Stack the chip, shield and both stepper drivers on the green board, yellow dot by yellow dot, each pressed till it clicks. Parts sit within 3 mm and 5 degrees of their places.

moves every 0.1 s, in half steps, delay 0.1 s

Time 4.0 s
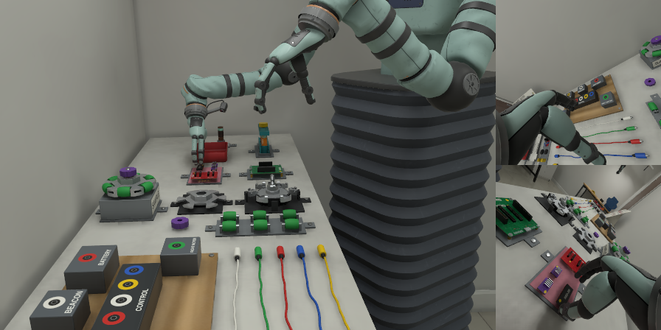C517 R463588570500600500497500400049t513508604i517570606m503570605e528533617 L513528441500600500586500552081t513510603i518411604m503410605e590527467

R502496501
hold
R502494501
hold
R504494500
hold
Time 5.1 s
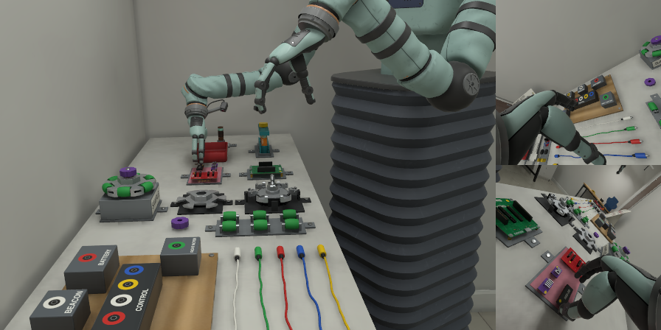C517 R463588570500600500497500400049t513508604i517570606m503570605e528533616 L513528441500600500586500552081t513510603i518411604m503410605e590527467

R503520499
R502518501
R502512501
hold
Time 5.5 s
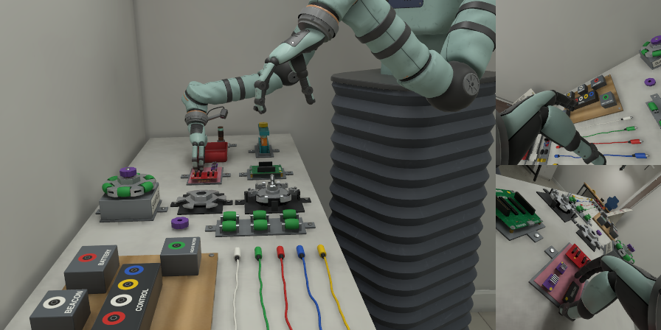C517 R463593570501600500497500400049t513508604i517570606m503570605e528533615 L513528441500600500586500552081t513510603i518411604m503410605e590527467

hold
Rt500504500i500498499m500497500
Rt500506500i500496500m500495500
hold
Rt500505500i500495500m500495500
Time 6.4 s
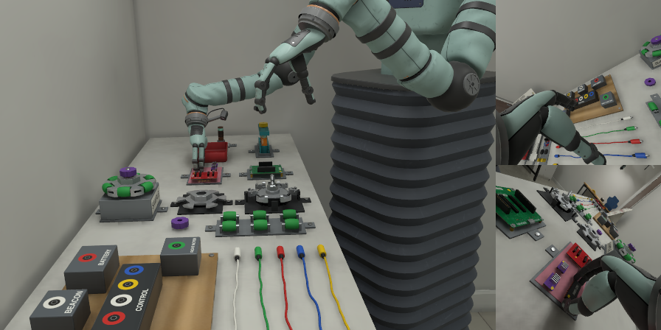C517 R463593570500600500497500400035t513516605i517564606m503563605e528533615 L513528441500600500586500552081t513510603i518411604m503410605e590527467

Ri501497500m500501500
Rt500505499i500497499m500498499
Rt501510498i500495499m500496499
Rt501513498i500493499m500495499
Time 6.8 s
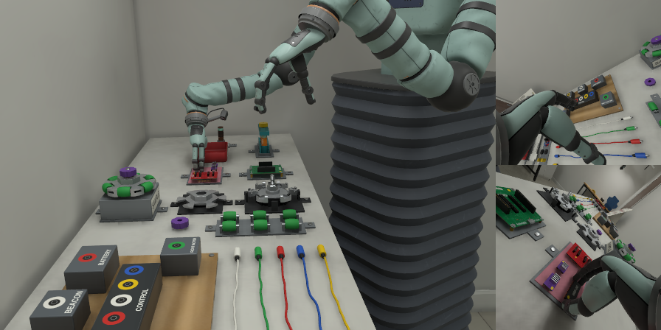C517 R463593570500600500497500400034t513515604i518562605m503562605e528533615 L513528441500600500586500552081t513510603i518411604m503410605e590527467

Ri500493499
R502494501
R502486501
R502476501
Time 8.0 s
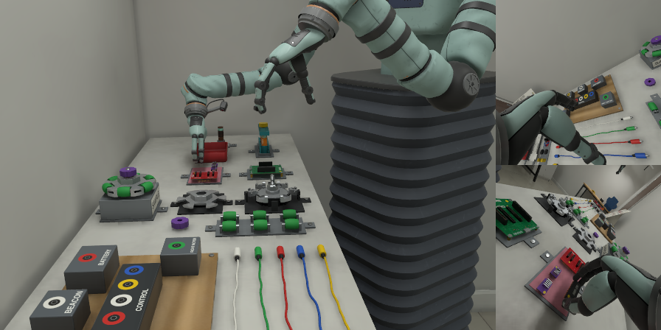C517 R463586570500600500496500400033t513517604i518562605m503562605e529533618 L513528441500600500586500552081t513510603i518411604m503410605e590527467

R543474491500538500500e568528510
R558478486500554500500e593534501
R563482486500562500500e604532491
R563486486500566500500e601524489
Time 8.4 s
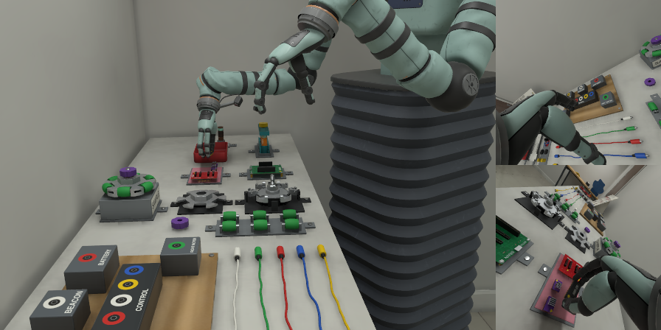C517 R473582568501600501464501407033t513517604i518562605m503562605e548540619 L513528441500600500586500552081t513510603i518411604m503410605e590527467

R563492486500566500500e592514499
R563494486500564500500e584506502
R564496484500564500500e581500494
R565498485500564500500e580498482
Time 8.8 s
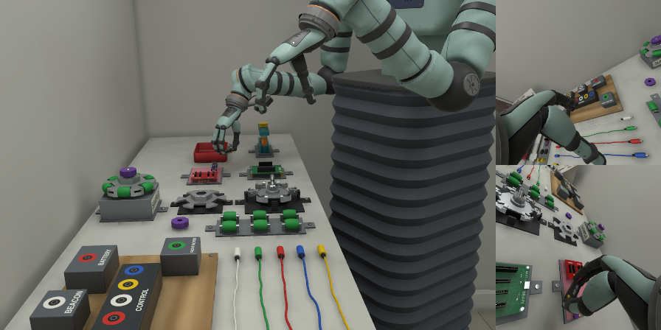C517 R486580565501600501424501435033t513517604i518562605m503562605e567542618 L513528440500600500586500552081t513510603i518411604m503410605e590527467

R565502485500564500500e577496474
R565506487500562500500e569494471
R562508488502554501500e559492475
R555514489502544501500e542492483
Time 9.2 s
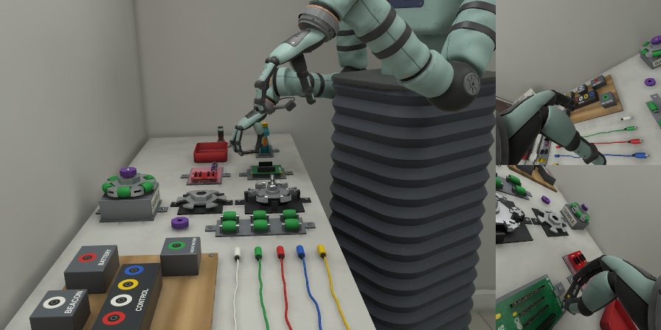C517 R500581561501600500403501477033t513517604i518562605m503562605e582540612 L513528440500600500586500551081t513510603i518411604m503410605e590527467

R540522493500526500500e519496502
R526528496500512500500e499500517
R513524499500504500500e489502519
R504512502e487500516
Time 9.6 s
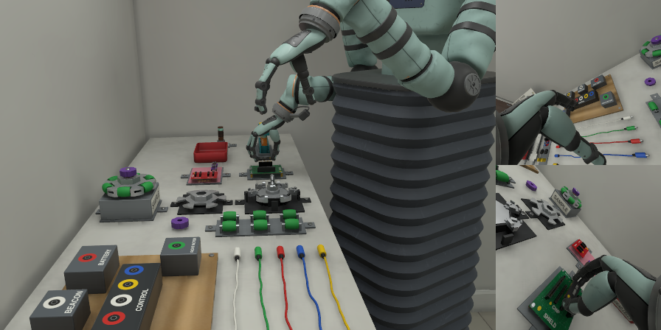C517 R508587560500600500400500495033t513517604i518562605m503562605e584540614 L514528440500600500586500552081t513510603i518411604m503410605e590527467

R500504500e490500509
R502500501
hold
hold
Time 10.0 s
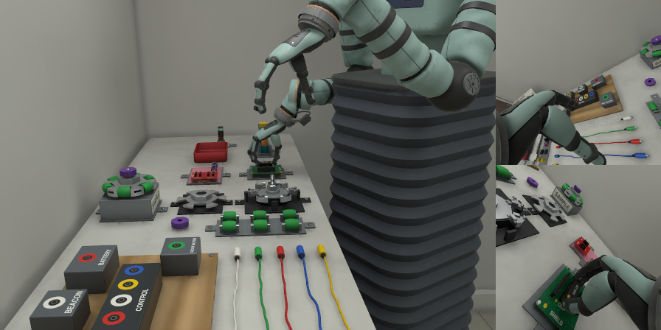C517 R508588560500600500400500495033t513517604i518562605m503562605e583540615 L513528440500600500586500551081t513510603i518411604m503410605e590527467

hold
R498500504
R500502504e488502512
R501502503e484502517
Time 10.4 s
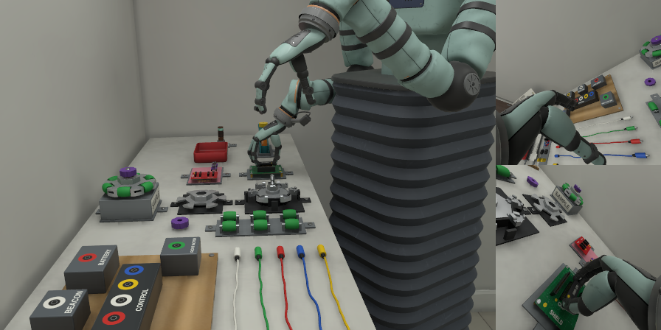C517 R508589560500600500400500495033t513517604i518562605m503562605e582540616 L513528440500600500586500552081t513510603i518411604m503410605e590527467

R501502503e485500515
R502504501e485500513
R502504501e484500511
R501504503e484500511
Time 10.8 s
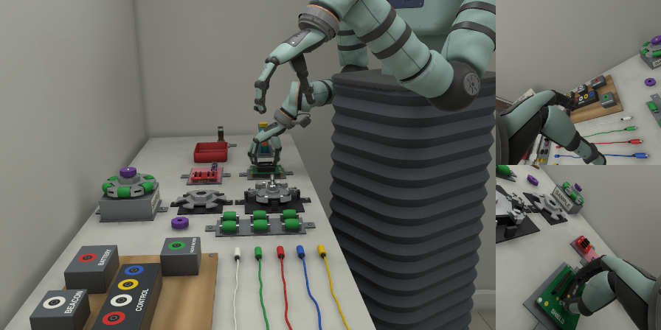C517 R508590560500600500400500495033t513517604i518562605m503562605e578540619 L513528440500600500586500551081t513510603i518411604m503410605e590527467

R501502503e487500510
Re491500505
R502498501
hold
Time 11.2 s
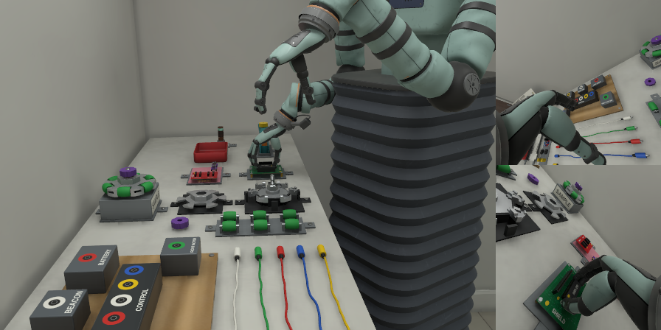C517 R508591560500600500400500495033t513517604i518562605m503562605e577540621 L513528440500600500586500551081t513510603i518411604m503410605e590527467

hold
Rt500505499i500496499m500498499
Rt500501500i500499500m500499500e491500507
Rt500499500i500501500m500501500
Rt500498500i500502500m500502500
Rt500498500i500502500m500503500
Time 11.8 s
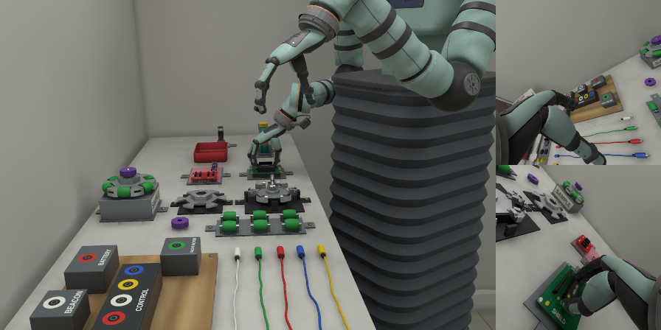C517 R508591560500600500400500495036t513515604i518564605m503563605e576540622 L513528440500600500586500552081t513510603i518411604m503410605e590527467

Rt500497500i500503500m500503500
hold
hold
Re494500504
Re488500508
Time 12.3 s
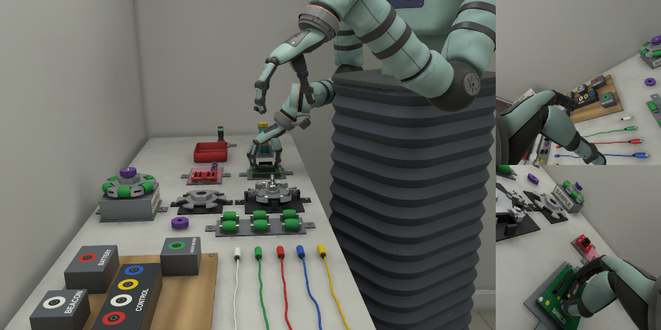C517 R508591560500600500400500495041t513513604i518566605m503566605e575540622 L513528440500600500586500552081t513510603i518411604m503410605e590527467

R500492500
R501486503
R501484503500502500500t500506500i500494500m500494500e498498504
R502484501t500512500i500489500m500489500e491500505
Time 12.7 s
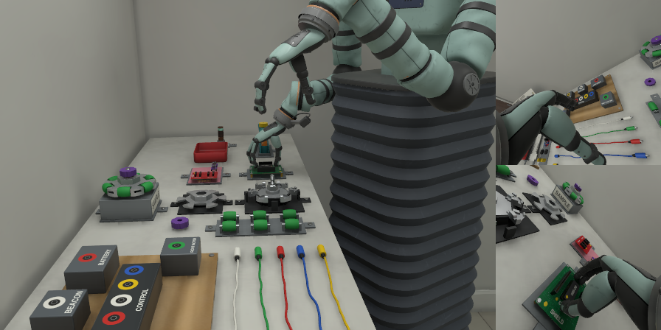C517 R508589560500600500400500495040t513513604i518566605m503565605e574540623 L513528440500600500586500551081t513510603i518411604m503410605e590527467

R502488501500502500500i500488500m500488500e491500507
R501494503500504500500t500504499i500497499m500499499e491500507
Rt499500500i500498500m500499500e492500503
R502498501500502500500t500499500i500499500
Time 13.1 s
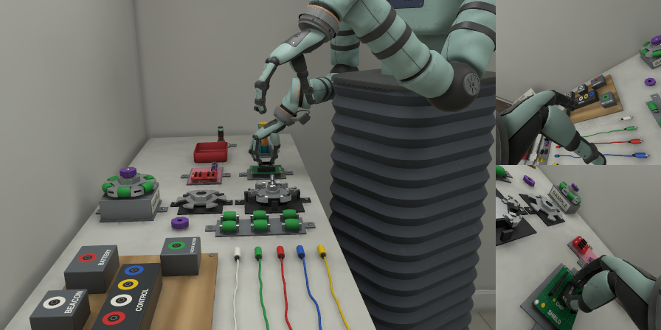C517 R508588560500600500400500497022t513522604i518557605m503558605e572540624 L513528440500600500586500552081t513510603i518411604m503410605e590527467

Rt500503500i500495500m500496500
R502498501t500501500i500498500m500498500
R501500503t500502500i500499500
R501504503t500505499i500497499m500498500
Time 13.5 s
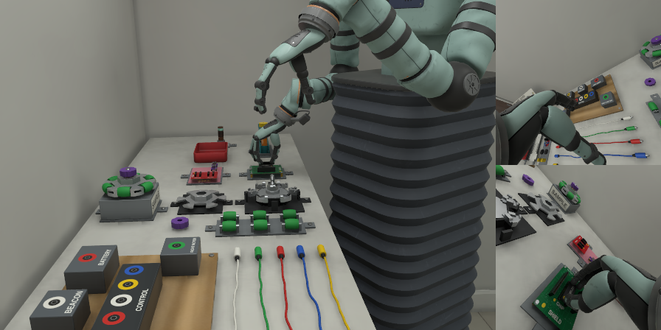C517 R508588560500600500400500498018t513523604i518553605m503555605e572540624 L513528440500600500586500552081t513510603i518411604m503410605e590527467

R502506501t499500500i500499500m500499500
R502508501t500504499i500497499m500498499
R502512501t501507498i499496499m500498499
R502518501t501509497i499495498m500497499
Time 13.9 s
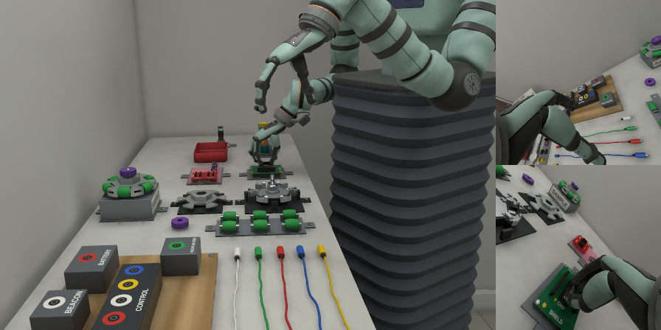C517 R508589560500600500400500498014t513526604i518551605m503553604e572540624 L514528440500600500586500551081t513510603i518411604m503410605e590527467

R501520503500500500500t501508498
R501520503
R505520504
Ri500497500
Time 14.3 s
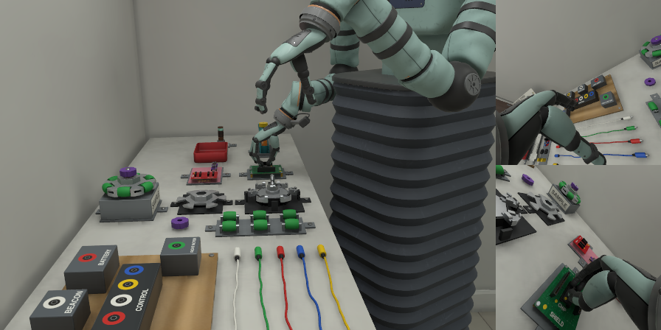C517 R508589560499600499400499498006t513531602i517550603m503551603e572540624 L514528440500600500586500551081t513510603i518411604m503410605e590527467

hold
hold
R503508503
R503494503m500500501
R503482503t500494502i500503501m500506502
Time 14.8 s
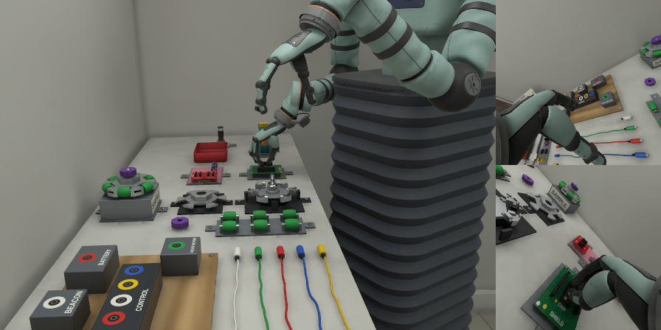C517 R508589560500600500400500498004t514533602i517548604m503551604e572540624 L513528440500600500586500552081t513510603i518411604m503410605e590527467

R500468500t499481503i501517502m500516502
R480462496t499473503i501525502m500522501e485504489
R453462488t499477501i500521500e462508477
R422468479e440510463
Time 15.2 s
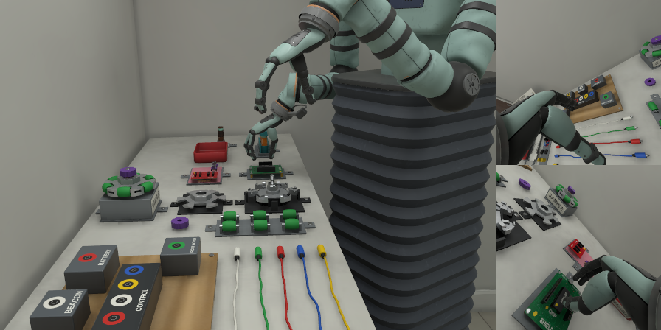C517 R503582559500600500400500498047t513510605i518570606m503571606e569541621 L514528441500600500586500552081t513510603i518411604m503410605e590527467

R398476473e420508454
R386486472i500501500e406502455
R387494473e405496458
R406504476e419490467
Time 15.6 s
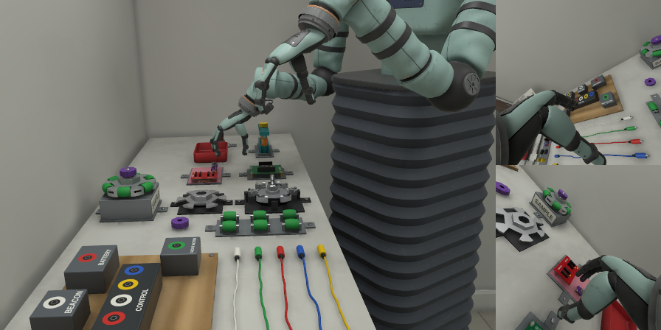C517 R479579553501600500400501498057t512504604i517574605m503574605e550541611 L513528440500600500586500551081t513510603i518411604m503410605e590527467

R427514481
R455520489
R476522496
R491516500
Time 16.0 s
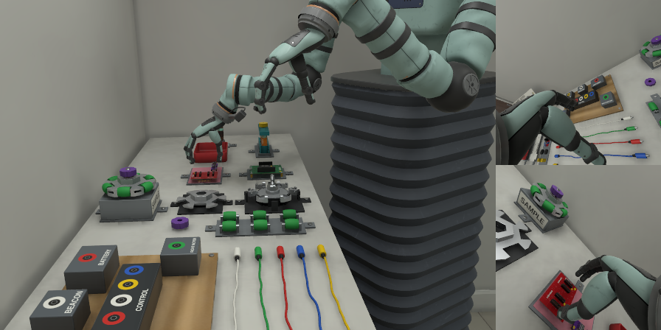C517 R467584550501600500400501498057t512504604i518574605m503574605e540539607 L513528440500600500586500552081t513510603i518411604m503410605e590527467

R500508500
R502502501
hold
hold
hold
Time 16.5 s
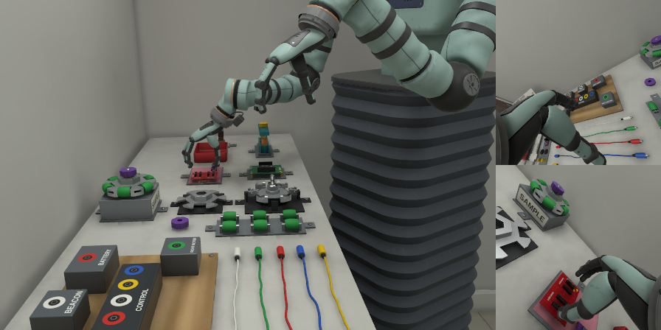C517 R467585550500600500400500498057t512504604i518574605m503574605e540539607 L513528440500600500586500552081t513510603i518411604m503410605e590527467

R502506501
R502514501
R502520501
R502522501
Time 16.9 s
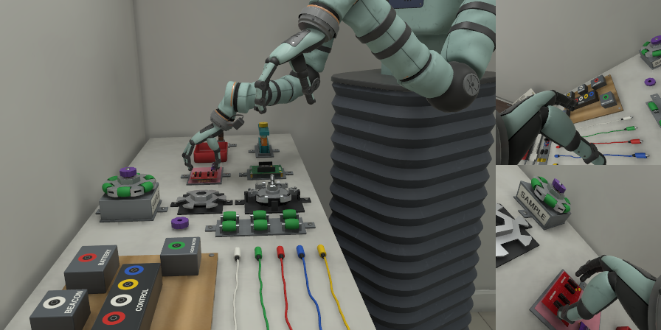C517 R467589550500600500400500498057t512504604i518574605m503574605e539539607 L513528440500600500586500552081t513510603i518411604m503410605e590527467

R501516503
R502510501
R502504501
hold
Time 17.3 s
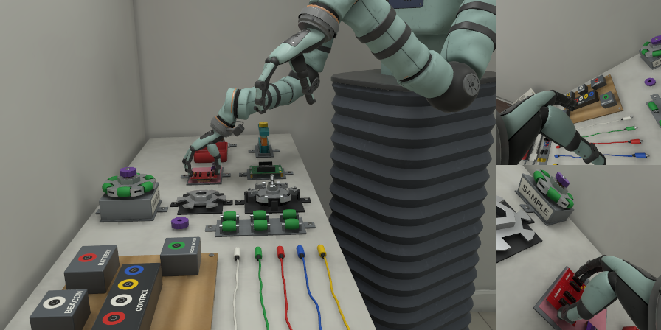C517 R467591550500600500400500498057t512504604i518574605m503574605e539539607 L513528440500600500586500552081t513510603i518411604m503410605e590527467

Rt501503500i500497500m500497500
Rt500505500i500495500m500495500
Ri500495500
Rt500505500i500495500m500495500
Rt500501500i500495500m501500500
Ri500499500
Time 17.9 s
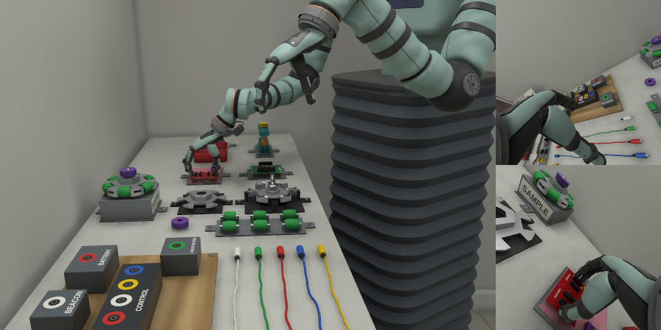C517 R467591550500600500400500498052t512506604i517570605m503572605e539539607 L513528440500600500586500552081t513510603i518411604m503410605e590527467

Rt501506500i500496500m500498500
Rt501511500i500493500m500496500
Rt501514499i500491499
R502494501
R502488501
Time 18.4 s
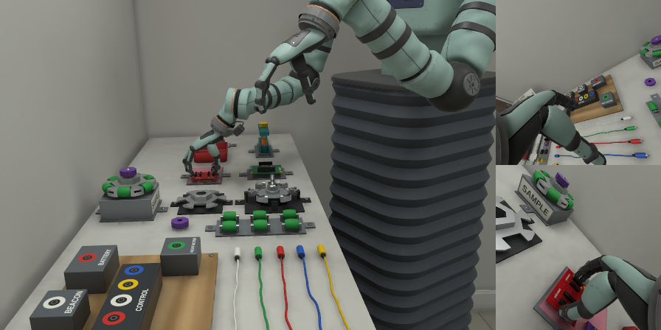C517 R467591550500600500400500498052t512506604i518570605m504572605e539539607 L513528440500600500586500552081t513510603i518411604m503410605e590527467

R502478501
R502472501m500495499
R502470501
R502474501
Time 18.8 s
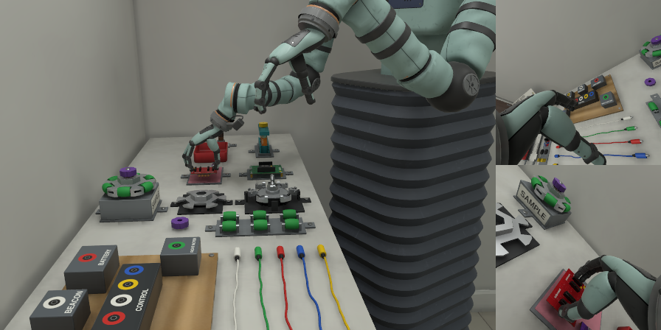C517 R467586550500600500400500498052t512506604i518570605m504572605e540539607 L513528440500600500586500552081t513510603i518411604m503410605e590527467

R502484501e494498504
hold
hold
hold
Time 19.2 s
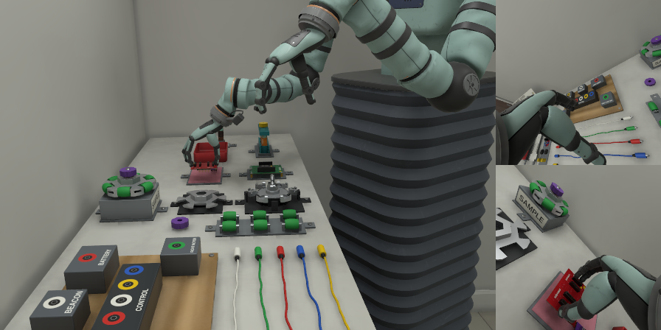C517 R467585550500600500400500498052t512506604i518570605m504572605e539539607 L513528440500600500586500552081t513510603i518411604m503410605e590527467

R508488501500490500500
R515480505500476500500
R523478508500456500500
R529480508500436500500
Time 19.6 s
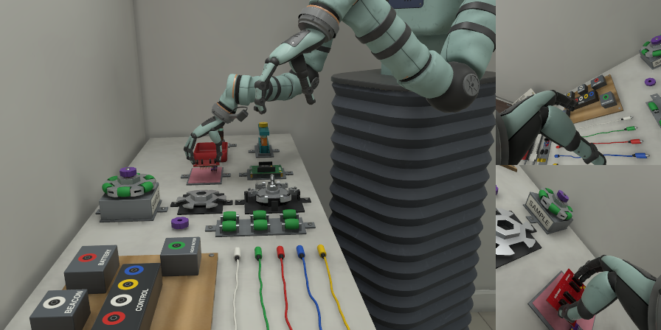C517 R470582550500600500402500479052t512506604i518570605m504572605e539538614 L513528440500600500586500551081t513510603i518411604m503410605e590527467

R533484510498428499500
R532486512498426499500
R531488509498424499500
R531490509501424498500
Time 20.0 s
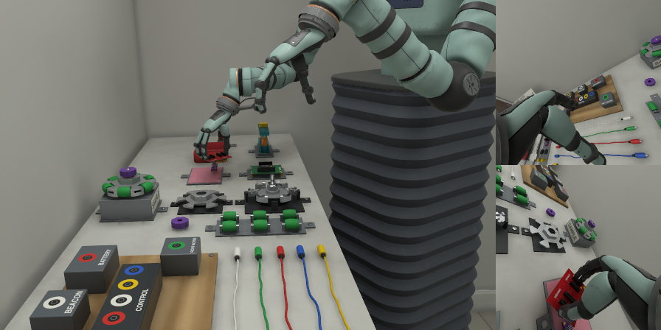C517 R476579552499600500428500431052t512506604i518570605m504572605e531529632 L513528441500600500586500551081t513510603i518411604m503410605e590527467

R531490509501426498500
R531490509499426497500
R531490509499424497500
R531492509498426499500
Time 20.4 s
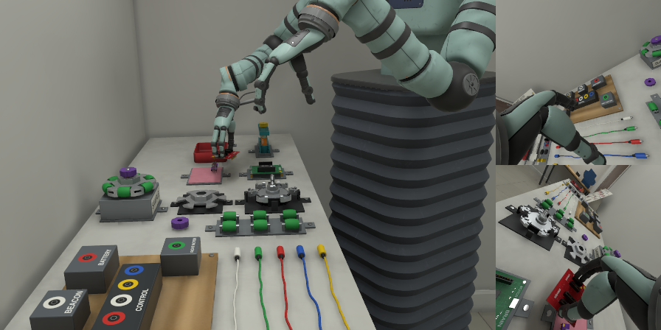C517 R483578554500600501476501403052t512506604i518570605m504572605e518515640 L513528441500600500586500552081t513510603i518411604m503410605e590527467

R531492509498426499500
R531492509501426498500
R534494508501424498500e476492479
R534496506498424499500e482502472
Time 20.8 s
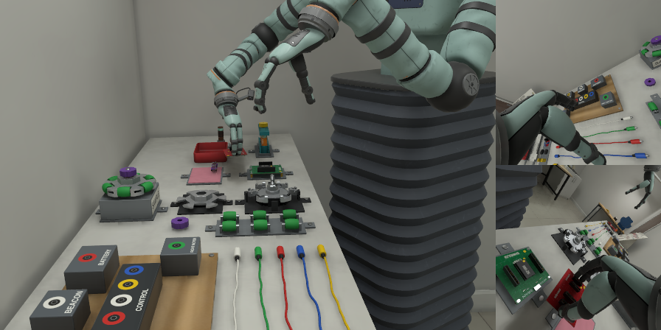C517 R490577556500600500532500405052t512506604i518570605m504572605e511509639 L513528441500600500586500552081t513510603i518411604m503410605e590527467

R534494506500424500500e479500467
R534496508501426498500
R534498508501426498500
R535500509500424500500
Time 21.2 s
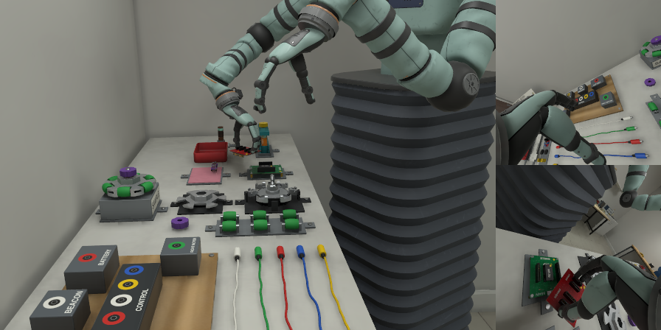C517 R497577558500600500577500437052t512506604i518570605m504572605e507509632 L513528441500600500586500551081t513510603i518411604m503410605e590527467

R535500509500426500500
R536502507502428501500
R535506509502436501500
R534510508500446500500
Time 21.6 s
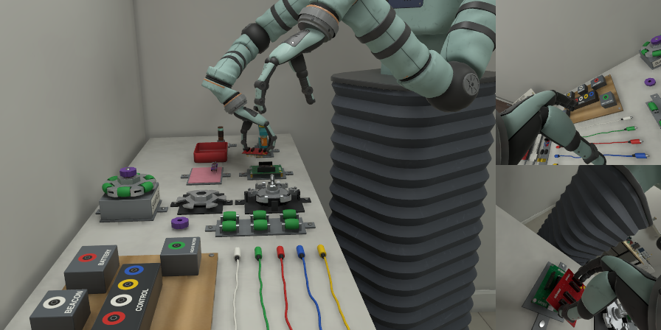C517 R504579560500600500599500485052t512506604i518570605m504572605e504510624 L513528441500600500586500552081t513510603i518411604m503410605e590527467

R527516508500466500500
R522522505502484501500
R514520504
R506512501
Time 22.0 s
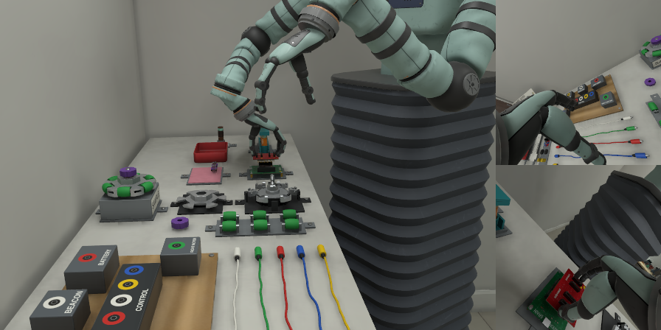C517 R509583561500600500600500501052t512506604i518570605m504572605e505512622 L513528441500600500586500552081t513510603i518411604m503410605e590527468

R502504501500500500500
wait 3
R503498499
hold
hold
